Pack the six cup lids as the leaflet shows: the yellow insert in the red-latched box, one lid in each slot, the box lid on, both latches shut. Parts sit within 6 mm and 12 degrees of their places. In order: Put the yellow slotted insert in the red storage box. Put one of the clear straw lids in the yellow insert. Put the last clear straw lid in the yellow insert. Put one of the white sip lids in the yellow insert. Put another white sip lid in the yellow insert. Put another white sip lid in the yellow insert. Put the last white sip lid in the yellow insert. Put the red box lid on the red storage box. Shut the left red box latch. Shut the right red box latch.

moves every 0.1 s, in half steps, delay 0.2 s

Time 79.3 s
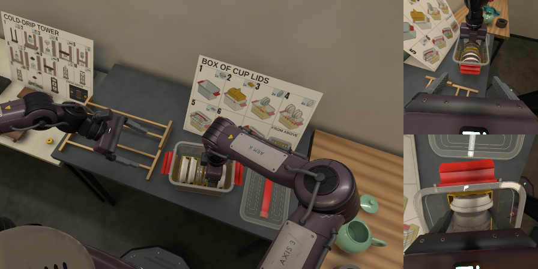C561 R521721331500600500487500401089e558610281 L465690338578562490487500401105e350624303

hold
hold
hold
R501496497
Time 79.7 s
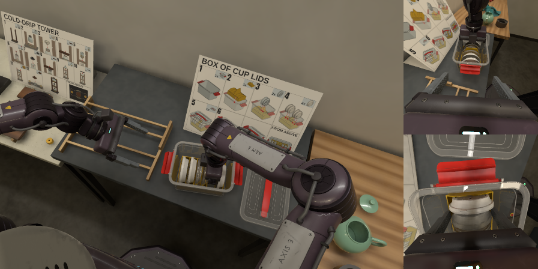C561 R521722331500600500487500401097e558610281 L465690338578562490487500401105e350624303

R501488497
R501474497
R503448496
R508426493502496499500
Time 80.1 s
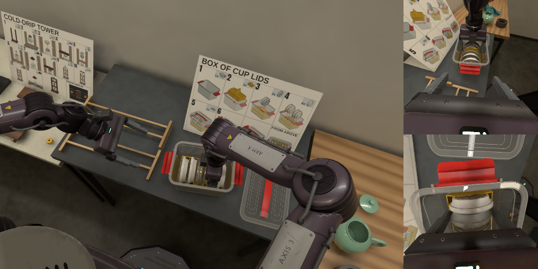C561 R521720331500600500487500401097e559609280 L465690338578562490487500401105e350624303

R519414489503484498500e516440468
R537414480505468497500
R559428470509448495500
R579448461512432493500e558472424
